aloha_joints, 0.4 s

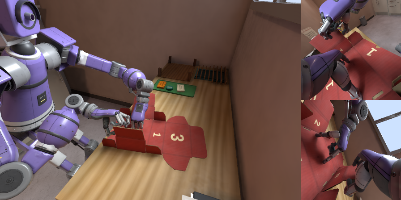R joints 66 33 -69 134 -21 -96 34, 484 -89 921, 56 -41 -72, 81 43 39, 29, tips 16 16 107, 16 77 107, 6 43 74, -10 41 66. L joints 85 28 -63 80 90 -70 -56, 521 28 833, 1 -2 -100, 9 100 -2, 72, tips 16 15 122, 16 -102 125, 6 -44 74, -10 -40 66. Torso joints 403. Base. Camera 691 -450 1372, -16 79 -59, 98 19 -2
[1.491, 0.491, -1.096, 1.401, 1.575, -1.226, -0.971, 0.75, 0.016, 0.015, 0.122, 0.016, -0.102, 0.125, 0.006, -0.044, 0.074, -0.010, -0.040, 0.066, 1.152, 0.580, -1.203, 2.333, -0.370, -1.671, 0.599, 0.30, 0.016, 0.016, 0.107, 0.016, 0.077, 0.107, 0.006, 0.043, 0.074, -0.010, 0.041, 0.066, 0.403, 0.000, 0.000, 0.000]

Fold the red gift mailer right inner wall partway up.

[1.476, 0.481, -1.112, 1.374, 1.570, -1.229, -1.003, 0.60, 0.014, 0.008, 0.123, 0.022, -0.091, 0.128, 0.006, -0.044, 0.074, -0.010, -0.040, 0.066, 1.136, 0.578, -1.213, 2.364, -0.398, -1.698, 0.596, 0.29, 0.016, 0.017, 0.106, 0.016, 0.077, 0.107, 0.006, 0.044, 0.074, -0.010, 0.040, 0.066, 0.402, 0.000, 0.000, 0.000]
